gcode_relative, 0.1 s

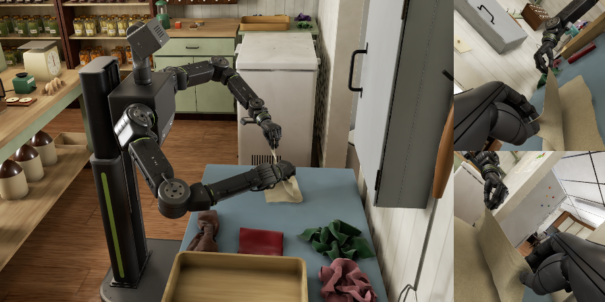R 574 -124 849, 25 45 -86, 40 76 51, 0, tips 13 37 103, 19 47 106, 5 46 104, -8 36 47, -18 35 43. L 523 114 849, 27 -44 -86, -45 73 -51, 0, tips 13 -36 103, 20 -46 105, 5 -45 104, -9 -36 47, -18 -35 42. Base. Camera 561 -1469 1675, -13 87 -47, 99 13 -3

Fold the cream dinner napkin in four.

T1 G91 G1 X-5.0 Y-1.0 Z-8.9 A0.2 B-0.1 C0.7 S0.2
T2 G91 G1 X-5.4 Y-1.6 Z-8.9 A-0.4 B0.0 C0.2 S0.0
